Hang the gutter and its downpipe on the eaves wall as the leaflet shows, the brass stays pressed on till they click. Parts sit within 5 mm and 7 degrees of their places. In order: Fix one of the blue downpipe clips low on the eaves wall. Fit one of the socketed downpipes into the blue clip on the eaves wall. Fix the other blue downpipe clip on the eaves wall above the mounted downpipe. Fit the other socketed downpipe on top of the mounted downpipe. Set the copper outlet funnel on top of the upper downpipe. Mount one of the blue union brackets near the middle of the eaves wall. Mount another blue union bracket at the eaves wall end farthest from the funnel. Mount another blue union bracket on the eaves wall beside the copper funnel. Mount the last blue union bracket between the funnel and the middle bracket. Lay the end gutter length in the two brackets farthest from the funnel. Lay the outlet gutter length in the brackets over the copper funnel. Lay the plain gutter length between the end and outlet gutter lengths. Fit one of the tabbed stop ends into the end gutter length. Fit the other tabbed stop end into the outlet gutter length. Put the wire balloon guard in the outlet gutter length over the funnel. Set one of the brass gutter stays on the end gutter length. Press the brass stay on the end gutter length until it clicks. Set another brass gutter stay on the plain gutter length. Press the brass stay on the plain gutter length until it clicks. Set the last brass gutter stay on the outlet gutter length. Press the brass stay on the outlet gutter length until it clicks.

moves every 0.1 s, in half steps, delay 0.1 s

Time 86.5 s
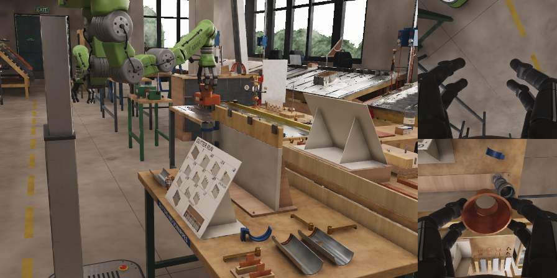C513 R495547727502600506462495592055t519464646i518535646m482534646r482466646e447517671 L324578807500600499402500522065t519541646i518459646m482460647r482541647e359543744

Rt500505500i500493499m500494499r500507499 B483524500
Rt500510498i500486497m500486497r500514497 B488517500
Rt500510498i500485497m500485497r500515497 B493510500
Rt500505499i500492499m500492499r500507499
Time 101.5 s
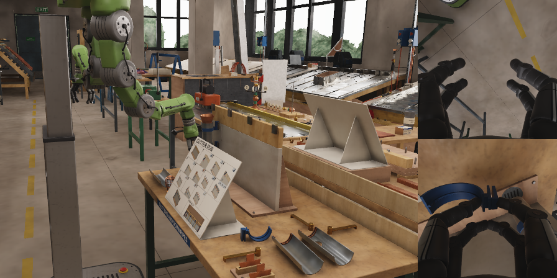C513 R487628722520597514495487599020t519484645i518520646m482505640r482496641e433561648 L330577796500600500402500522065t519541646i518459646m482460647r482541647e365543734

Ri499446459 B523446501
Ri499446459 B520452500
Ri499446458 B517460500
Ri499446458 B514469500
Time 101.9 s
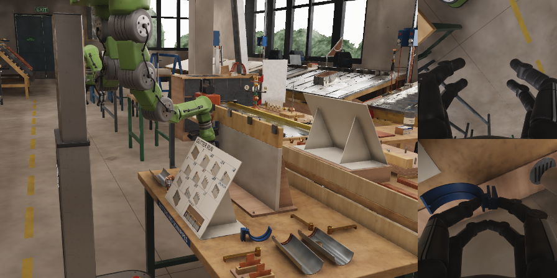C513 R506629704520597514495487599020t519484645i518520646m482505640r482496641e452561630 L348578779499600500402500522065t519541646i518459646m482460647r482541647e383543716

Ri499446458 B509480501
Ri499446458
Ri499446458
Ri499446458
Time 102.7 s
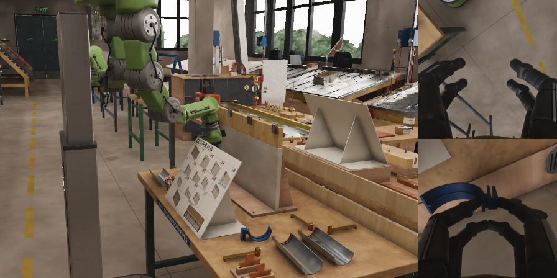C513 R512628698520597514494487599020t519484645i518520646m482505640r482496641e459561624 L354578773500600499402500521065t519541646i518459646m482460647r482541647e390543709

hold
hold
hold
R502476491501512504500
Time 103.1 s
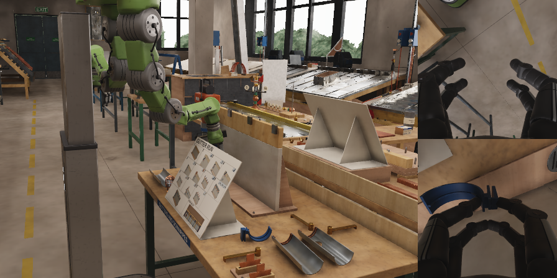C513 R513628697520597514495487599020t519484645i518520646m482505640r482496641e459561623 L355578772500600500402500521065t519541646i518459646m482460647r482541647e390543709

R509450483502526508500
R514428477503540510500
R514412475503550512500
R513406473501552512500
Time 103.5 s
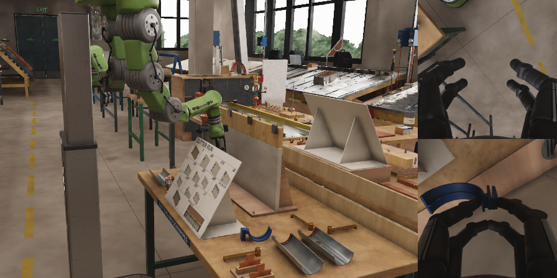C513 R514619695518598512513485598020t519484645i518520646m482505641r482496641e460560623 L355578772500600499402500521065t519541646i518459646m482460647r482541647e390543709

R514402475501554510500
R514400475499554511500
R515400475497550509500
R521402473494546508500
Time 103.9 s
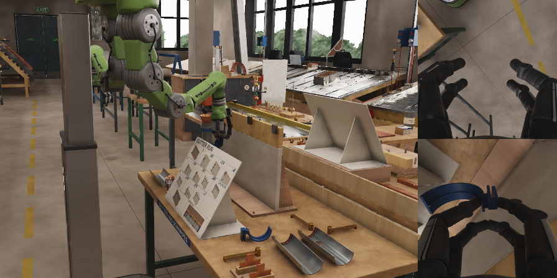C513 R517598689514599508551486585020t519484645i518520646m482505641r482496641e464556625 L355578772500600500402500521065t519541646i518459646m482460647r482541647e390543709

R525406472492542507500
R535408469490536501500
R543412469489528497500
R550416464488522495500
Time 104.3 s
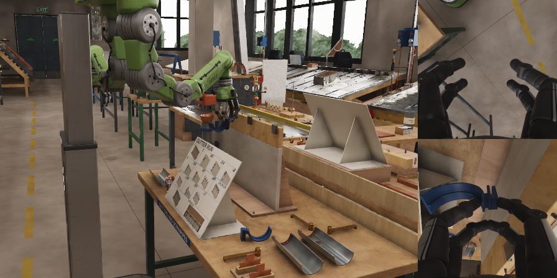C513 R523578683512599499575492566020t519484645i518520646m482505641r482496641e470545629 L355578772500600500402500521065t519541646i518459646m482460647r482541647e390543709

R554422463490522495500
R554430463493526496500
R552440464493528496500
R545460470495526497500
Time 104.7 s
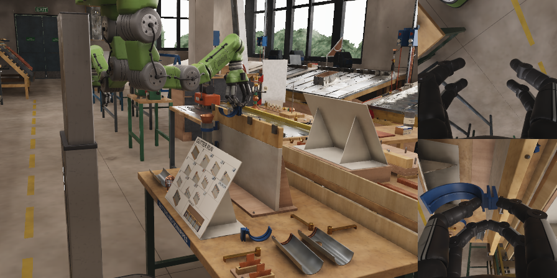C513 R534561676513599490586494551020t519484645i518520646m482505641r482496641e476529631 L355578772500600500402500521065t519541646i518459646m482460647r482541647e390543709

R534482480498520499500
R520506490498510499500
R512522497499504498500
R504518499
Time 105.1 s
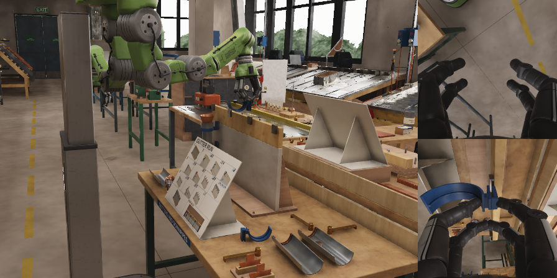C513 R542557671512598485592494538020t519484645i518520646m482505641r482496641e481523632 L355578772500600500402500521065t519541646i518459646m482460647r482541647e390543709

hold
hold
hold
R499500496
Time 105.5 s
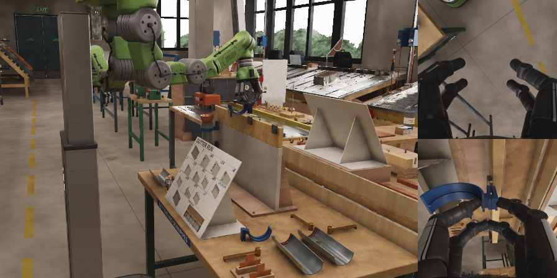C513 R543559672513598485592494538020t519484645i518520646m482505641r482496641e482526632 L355578772500600500402500521065t519541646i518459646m482460647r482541647e390543709

R499504496498498501500
R497508497496498501500
R497510497496498501500
R496510495498498501500
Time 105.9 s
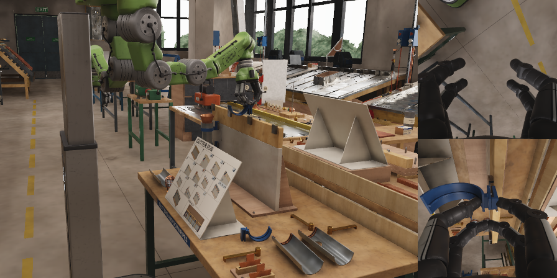C513 R543560671513598483592495539020t519484645i518520646m482505641r482496641e482526632 L355578772500600500402500521065t519541646i518459646m482460647r482541647e390543709

R499508496
R499510496
R499510496
R499510496e498502501
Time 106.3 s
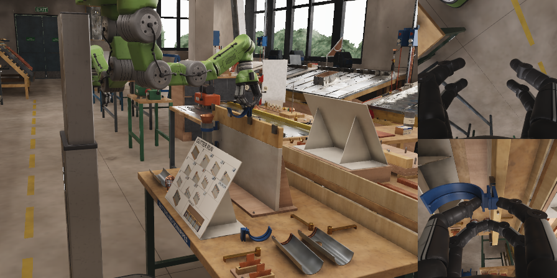C513 R542563671512598483592495540020t519484645i518520646m482505641r482496641e482528632 L355578772500600500402500521065t519541646i518459646m482460647r482541647e390543709

R497510497e498500501
R497510497e498504501
R497510497e499506502
R497510497e500504500
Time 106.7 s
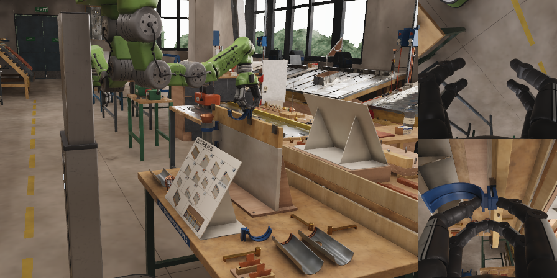C513 R542565671513598483592495540020t519484646i518520646m482505641r482496641e481529632 L355578772500600499402500521065t519541646i518459646m482460647r482541647e390543709

R499512496e500504500
R499512496
R497510497
R497508497
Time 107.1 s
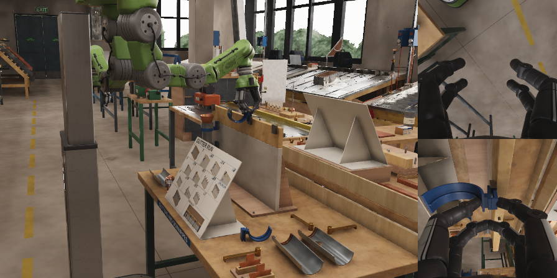C513 R543568671513598483592495540020t519484646i518520646m482505641r482496641e481530632 L355578772500600500402500521065t519541646i518459646m482460647r482541647e390543709

R497510497
R497510497
R497510497
R497510497t499536479
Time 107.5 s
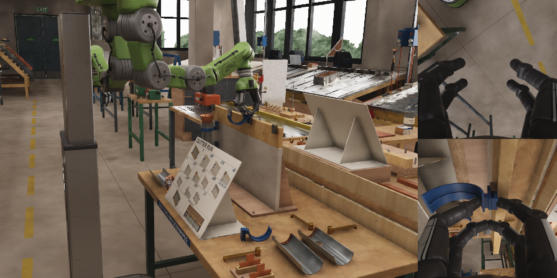C513 R543570671513598483592495540020t519484646i518520646m482505641r482496641e481532631 L355578772500600499402500521065t519541646i518459646m482460647r482541647e390543709

R497510497
R497508497
R497504497
hold
